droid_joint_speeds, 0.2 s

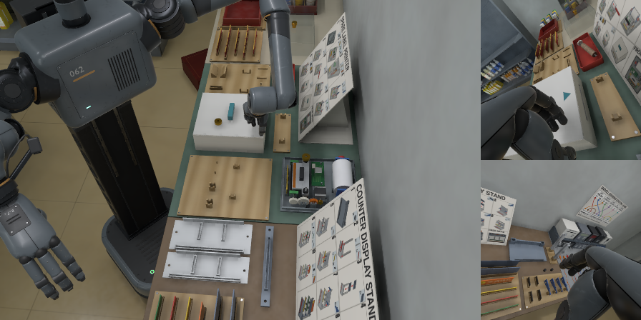R joints 34 72 0 122 69 -98 39, 539 -319 477, 0 0 -100, 100 0 0, 96, tips 17 -13 122, 29 106 123, 6 107 125, -18 107 121. L joints 75 92 -110 114 -88 82 8, 306 362 137, 6 -3 -100, 89 -45 7, 33, tips 17 -22 123, 26 -72 125, 6 -71 124, -13 -40 67. Torso joints 734. Base. Camera 1017 -272 1125, -50 39 -77, 65 76 -5

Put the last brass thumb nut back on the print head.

[0.01, 0.00, -0.01, -0.01, 0.00, 0.00, 0.00, 0.00, 0.000, 0.000, 0.000, 0.000, 0.000, 0.000, 0.000, 0.000, 0.000, 0.000, 0.000, 0.000, -0.14, 0.25, -0.10, 0.99, -0.67, -0.04, 0.33, 0.65, 0.000, 0.000, 0.000, 0.000, 0.000, 0.000, 0.000, 0.000, 0.000, 0.000, 0.000, 0.000, 0.000, 0.000, 0.000, 0.00]
